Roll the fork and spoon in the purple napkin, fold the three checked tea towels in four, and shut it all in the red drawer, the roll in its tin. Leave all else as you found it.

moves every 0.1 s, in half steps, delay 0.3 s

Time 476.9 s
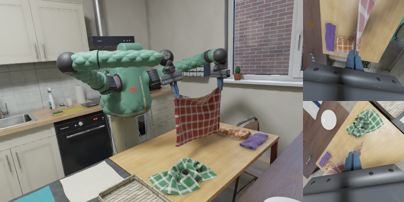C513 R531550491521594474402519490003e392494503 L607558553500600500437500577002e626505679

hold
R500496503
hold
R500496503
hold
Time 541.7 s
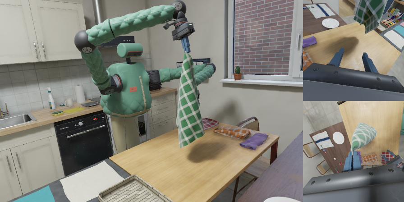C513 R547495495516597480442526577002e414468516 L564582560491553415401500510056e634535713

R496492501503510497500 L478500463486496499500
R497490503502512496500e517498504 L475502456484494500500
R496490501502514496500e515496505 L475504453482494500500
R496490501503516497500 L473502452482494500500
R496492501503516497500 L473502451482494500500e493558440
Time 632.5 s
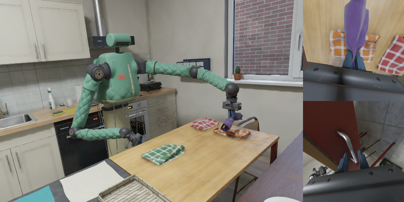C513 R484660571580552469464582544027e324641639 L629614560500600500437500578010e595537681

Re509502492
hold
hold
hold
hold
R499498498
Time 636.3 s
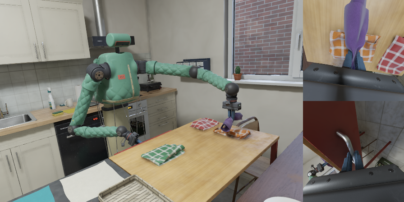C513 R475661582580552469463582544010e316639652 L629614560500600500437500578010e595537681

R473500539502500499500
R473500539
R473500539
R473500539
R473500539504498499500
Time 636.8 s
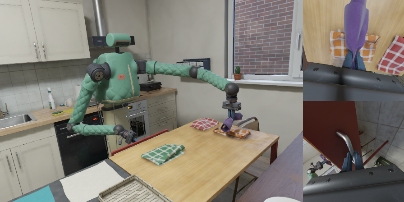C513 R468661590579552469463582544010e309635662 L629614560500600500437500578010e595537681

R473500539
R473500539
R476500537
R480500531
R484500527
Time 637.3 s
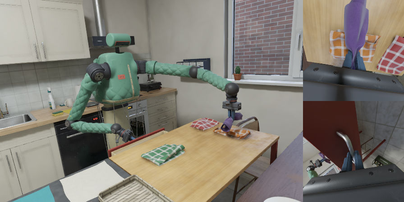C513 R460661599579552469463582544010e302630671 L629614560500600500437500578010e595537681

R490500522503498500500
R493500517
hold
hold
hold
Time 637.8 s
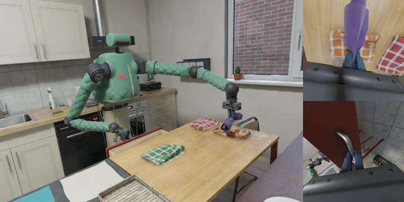C513 R455661605580552469463582544010e298626678 L629614561500600500437500578010e594537681

R498500510
R495498512
R493498517
R492498518
R490498516502496499500
R492498515
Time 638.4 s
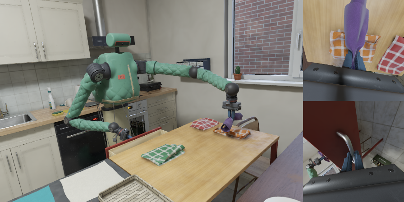C513 R454661606579553470462582544010e297626679 L629614560500600500437500578010e594537681

R492498515
R490498516
R490498516
R490498516
R491498514
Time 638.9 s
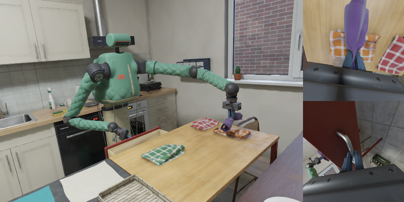C513 R452661609580552470462582543010e295624680 L629614560500600500437500578010e594537681

R491498514
R491498514
R489498515
R489498515
R489498515
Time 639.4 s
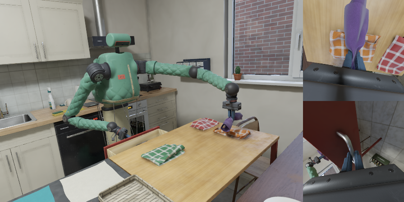C513 R450661611580552470462582543010e293622682 L629614561500600500437500578010e594537681

R491498514
R491498514
R489498515
R489498515
R488498513
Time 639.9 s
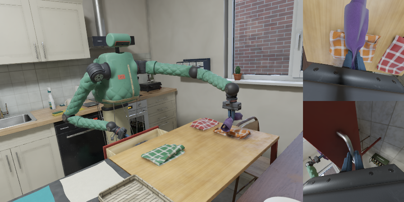C513 R448661613580552471462582543010e291619685 L629614561500600500437500578010e594537681

R489498512
R489498512
R488498513
R488498513
R488498513
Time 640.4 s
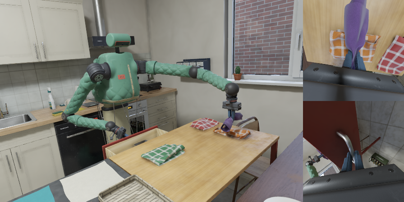C513 R446661616580552471462582543010e289617687 L629614561500600500437500578010e594537681

R488498513
R488498513
R488498513
R488498513
R488498513
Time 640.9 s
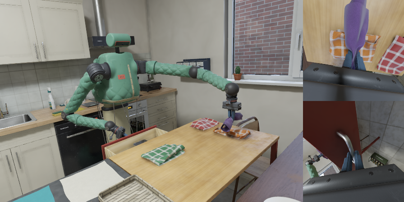C513 R444661618580552471462582543010e287615689 L629614561500600500437500578010e594537681

R488498513
R486498512
R488498511
R488498511
R486498512
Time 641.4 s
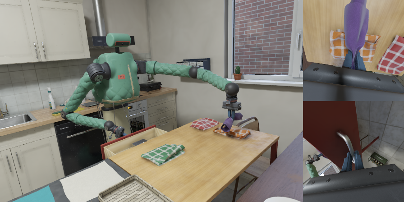C513 R442661621580552471462582543010e286612692 L629614561500600500437500578010e594537681

R486498512
R486498512
R486498512
R486498512
R486498512
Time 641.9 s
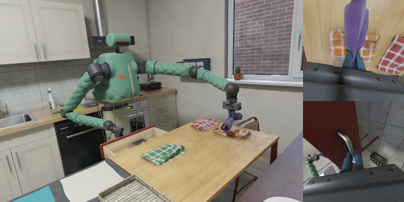C513 R440661623580552471462582543010e284610694 L629614561500600500437500578010e594537681

R486498512
R486498512
R486498512
R486498512
R485498510
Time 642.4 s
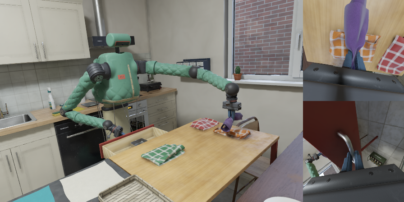C513 R438661625580552471462582543010e282608696 L629614561500600500437500578010e594537681

R485498510
R485498510
R484498512
R484498512
R485498510
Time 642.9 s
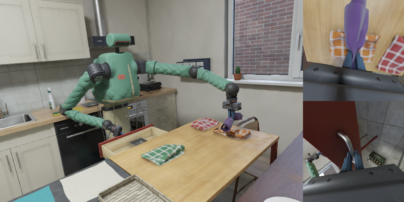C513 R436661628580552471462582543010e281605698 L629614561500600500437500578010e594537681

R485498510
R485498510
R485498510
R485498510
R485498510
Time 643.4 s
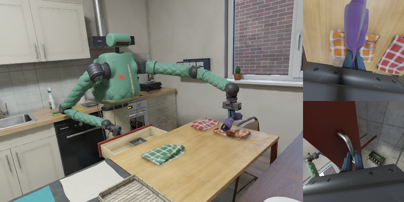C513 R434661630580552471462582543010e279602700 L629614561500600500437500578010e594537681

R485498510
R484498509
R497498500500500500500
hold
hold
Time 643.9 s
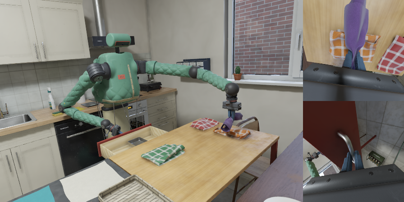C513 R432661633580552471462582543010e278600702 L629614561500600500437500578010e594537681

hold
hold
hold
hold
hold
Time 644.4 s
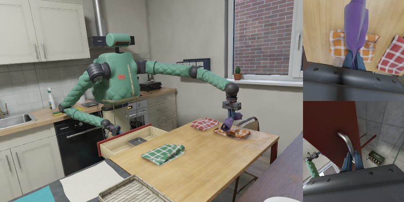C513 R432661633580552471462582543010e278600702 L629614561500600500437500578010e594537681

hold
L486494505500498500500
L474494507500494500500
L465496509500492500500
L458496510500490500500
L445494513500486500500
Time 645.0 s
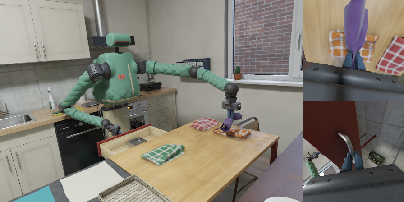C513 R432661633580552472462582544010e278600702 L627614561500600500436500577010e594537681

L437494516500484500500
L432494517500484500505e506502516
L428494515498484501500e506498513
L431494515500482503500
L432494517501482502500
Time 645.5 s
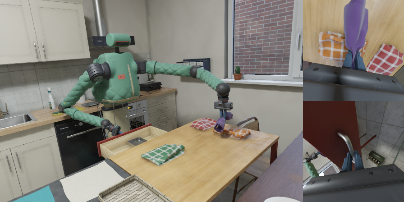C513 R432661633580552471462582544010e278600702 L614614564500600500427500569010e597537687

L431494515500484500500
L429494517500484500500
L429494517500484500500
L429494517500482500500e501500504
L432496517501482502500
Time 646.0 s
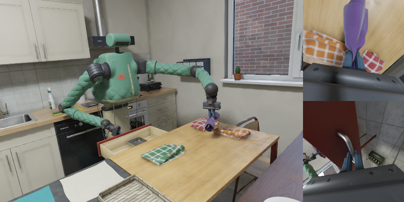C513 R432661633580552471462582544010e278600702 L596613569500600500418500557010e599537693

L431494515501484502500
L429494517500484500500
L431494515498484501500
L432494517498484501500e499500496
L432494517500482500500
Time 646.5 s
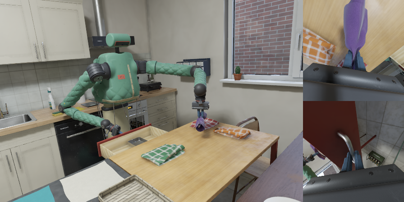C513 R432661633580552471462582543010e278600701 L578613573500600500410500543010e600537695

L431494515500482500500
L429496517501484502500
L432496517500484500500
L432496517500482500500
L431498515500482500500
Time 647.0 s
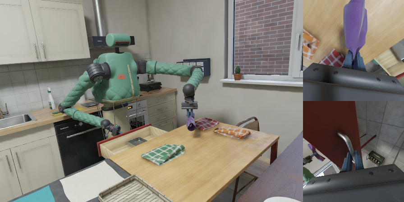C513 R432661633580552472462582543010e278600701 L560612577500600500404500528010e600538696

L435502514500482500500
L461502510500488500500
hold
L498496501
hold
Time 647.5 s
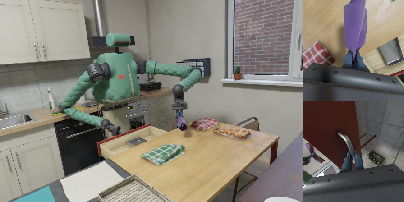C513 R432661633580552472462582543010e278600701 L543613581500600500401500512010e599541693

hold
hold
hold
hold
L494496502500498500500e499496496
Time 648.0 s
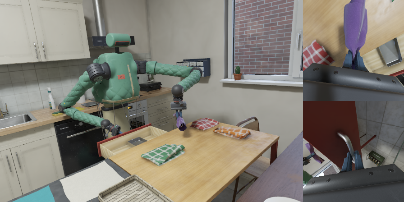C513 R432661633580552472462582544010e278600701 L542613581500600500401500511010e599541693

L471500509500490500500e496500490
L445502513500484500500
L434506515500480500500
L434504515500480500500
L432506517500480500500
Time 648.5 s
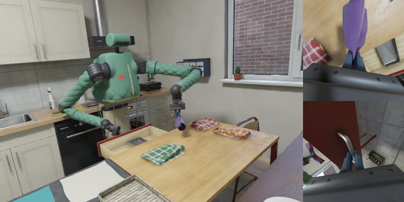C513 R432661633581552472462582544010e278600701 L538613583500600500400500506010e598541692

L432506517500478500500
L434506515500478500500e487516476
L434504515498480501500e486514475
L435504517498480501500e485518476
L435506517500480500500e483524475
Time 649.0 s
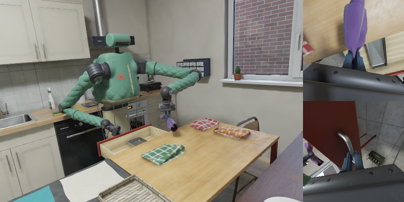C513 R432661633581552472462582543010e278600701 L521616587500600500401500487010e596546687

L432504517500478500500e482520470
L432506517500478500500
L434504515500480500500
L435506517500480500500
L434506518501478502500
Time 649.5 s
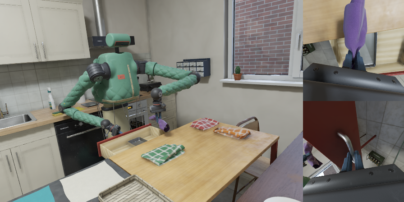C513 R432661633581552472462582543010e278600701 L503618591500600500405500468010e592550681

L434506518500478500500
L434504515500480500500
L437506516500482500500
L451512517498486501500e479520479
L467516513498490501500
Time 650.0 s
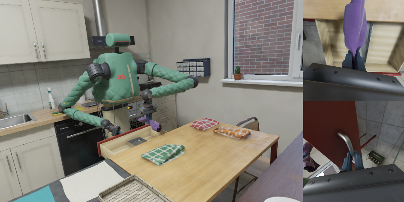C513 R432661633581552472462582543010e278600701 L485620595500600500414500450010e585557673

L474518512500492500500
L474520512500492500500
L475518511500492500500
L481512509500494500500
L485508508500496500500
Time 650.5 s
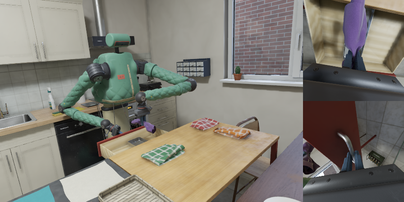C513 R432661633581552472462582543010e278600701 L475624598500600500419500441010e580563667

L490506506
L494502505
hold
hold
hold
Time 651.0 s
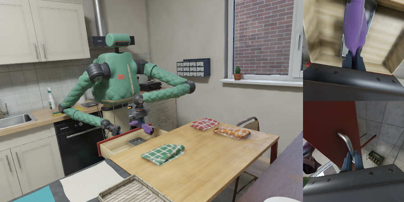C513 R432661633581552472462582543010e278600701 L470628600500600500422500437010e577568666

hold
L501504502
L501512502
L500518503
L500520503
L498528501499502498500
L498534501
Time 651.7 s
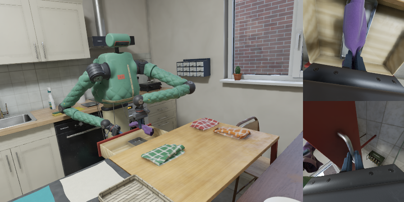C513 R432661633581552472462582543010e278600701 L470630600500600500422500437010e577569666

L498540501500502500500e494514502
L498540501500502500500
L500536500497504500500
L500538500
L500538503500502500500
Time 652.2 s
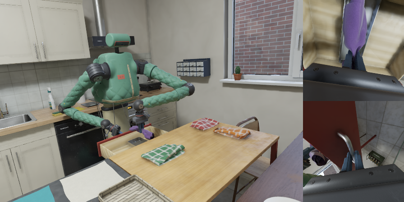C513 R432661633581552472462582543010e278600701 L470639600500600500421500438010e575572667

L500538503500502500500
L500532500
L503530497
L503528497500502500500e496506498
L503528497
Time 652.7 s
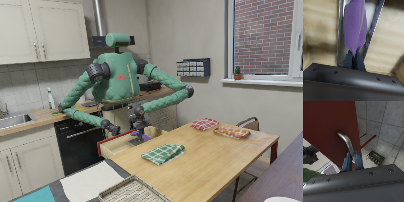C513 R432661633581552472462582544010e278600701 L470650600500600500420500440010e573578668

L503526497
L502526499
L502522499499502498500
L503516497
L502512499
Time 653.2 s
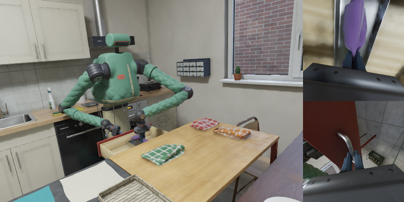C513 R432661633581552472462582544010e278600701 L471659598500600500419500441010e572581669

L501508502
L501504502
hold
hold
hold
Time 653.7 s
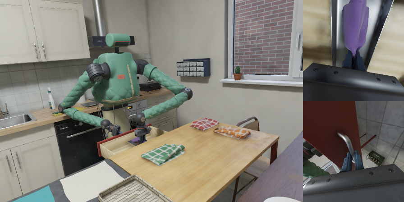C513 R432661633581552472462582544010e278600701 L471664598501600499419500442010e571583669

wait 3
L500498503
L501502504
L502504506
L502504506501500502500
L502504506
L504506505
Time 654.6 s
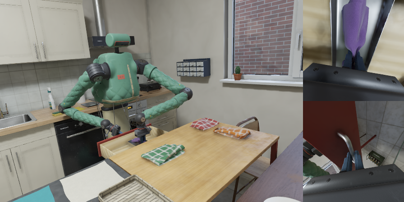C513 R432661633581552472462582543010e278600701 L471664598501600499419500442010e571583669

L504506505
L501504504
L501504504500502500500
L504504505
L504504505
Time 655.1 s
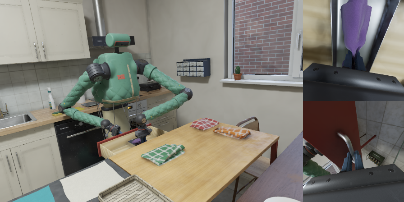C513 R432661633581552472462582544010e278600701 L472667598500600500419500442010e571584671

L501504504500500500505
L500502503e500496497
L501502502
R500498503500500500500 L501496502500500500505
L500496503
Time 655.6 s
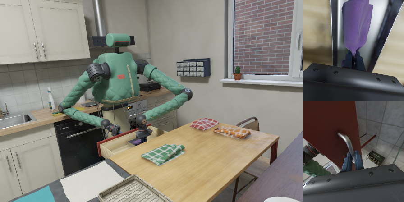C513 R432661633581552472462582543010e278600701 L472668599500600500418500443009e571585671

L498498501500500500505
L500498503500500500505
L500496503
hold
hold
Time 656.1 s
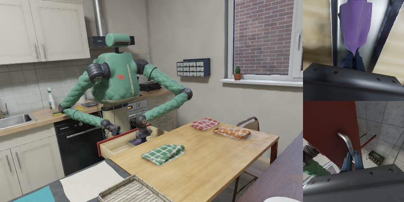C513 R432661633581552472463582544010e278600701 L472669599500600500418500443007e571584671

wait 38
L501496502500500500507
hold
L501498502498500501510
L498498501498500501504
hold
L500496503
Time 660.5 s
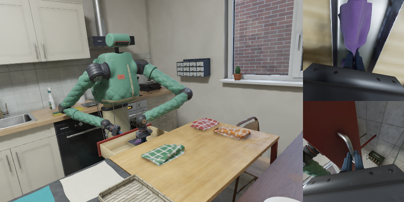C513 R432661633581552472463582544010e278600701 L472668599500600500418500443016e571584671

hold
hold
L501498502500498500511
hold
L500498503500500500522
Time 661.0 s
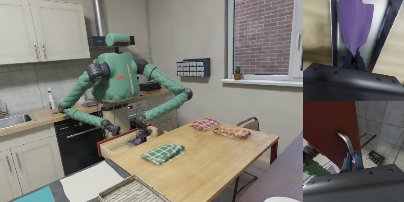C513 R432661633581552472463582544010e278600701 L472668599500600500418500443011e571584671

hold
L498496501500500500511
hold
L501496502500500500512
hold
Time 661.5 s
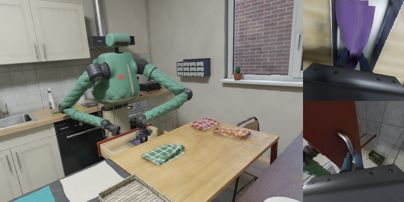C513 R432661633581552472463582544010e278600701 L472668599500600500418500442043e571584671

L500494503
L498482501
L498470501
L500466503
L500466503
